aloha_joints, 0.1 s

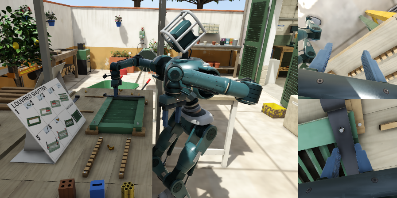R joints 82 87 -83 123 89 -90 -114, 342 -380 65, 1 0 -100, -50 -87 0, 29. L joints 128 78 -111 111 -76 103 133, 374 381 186, 0 0 -100, 99 16 0, 58. Torso joints 351. Base. Camera 843 1030 569, -46 -82 -34, -88 48 3
[2.241, 1.354, -1.935, 1.944, -1.332, 1.793, 2.322, 0.53, 1.435, 1.522, -1.443, 2.145, 1.555, -1.565, -1.994, 0.27, 0.351, 0.000, 0.000, 0.000]

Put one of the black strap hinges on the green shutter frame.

[2.241, 1.355, -1.935, 1.945, -1.333, 1.793, 2.322, 0.53, 1.429, 1.530, -1.445, 2.142, 1.559, -1.553, -2.022, 0.00, 0.351, 0.000, 0.000, 0.000]
